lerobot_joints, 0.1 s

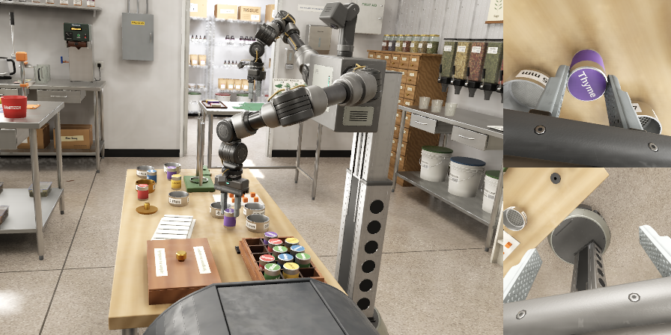R joints 164 55 -147 144 -68 30 -167, 320 -380 383, 0 0 -100, -48 -88 0, 110. L joints 82 37 -109 88 -66 -6 8, 529 307 67, 0 0 -100, 72 -69 0, 40. Torso joints 818. Base. Camera 782 1747 625, -21 -94 -26, -98 20 6
{"right_j1.pos": 164.0, "right_j2.pos": 54.8, "right_j3.pos": -146.5, "right_j4.pos": 143.7, "right_j5.pos": -68.0, "right_j6.pos": 29.6, "right_j7.pos": -166.5, "right_grip.pos": 100, "left_j1.pos": 82.0, "left_j2.pos": 37.0, "left_j3.pos": -108.8, "left_j4.pos": 88.5, "left_j5.pos": -66.2, "left_j6.pos": -5.7, "left_j7.pos": 7.5, "left_grip.pos": 37, "t1.pos": 818.2, "forward.pos": 0.0, "left.pos": 0.0, "turn_left.pos": 0.0}

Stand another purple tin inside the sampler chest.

{"right_j1.pos": 164.1, "right_j2.pos": 54.9, "right_j3.pos": -146.6, "right_j4.pos": 143.8, "right_j5.pos": -68.1, "right_j6.pos": 29.6, "right_j7.pos": -166.5, "right_grip.pos": 100, "left_j1.pos": 86.3, "left_j2.pos": 39.1, "left_j3.pos": -107.1, "left_j4.pos": 92.8, "left_j5.pos": -70.8, "left_j6.pos": -3.6, "left_j7.pos": 9.7, "left_grip.pos": 30, "t1.pos": 818.3, "forward.pos": 0.0, "left.pos": 0.0, "turn_left.pos": 0.0}
